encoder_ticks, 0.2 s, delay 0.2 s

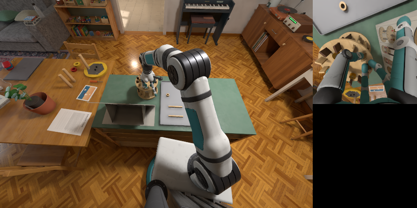R joints -37 44 82 0 52 -80, 567 382 185, 2 2 -100, -44 90 1, 20, tips 0 -18 146, 104 -34 137, 10 14 146, -11 14 146, -97 -31 141. Torso joints 745. Base. Camera 10 203 876, 50 10 -86, 20 -98 0
1629,2544,2981,2053,2644,1143,20,0,-18,146,104,-34,137,10,14,146,-11,14,146,-97,-31,141,745,0,0,2048

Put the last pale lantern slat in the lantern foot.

1607,2411,3065,2056,2698,1106,44,0,-30,146,112,-37,129,18,25,147,-18,24,147,-112,-37,129,746,0,0,2048
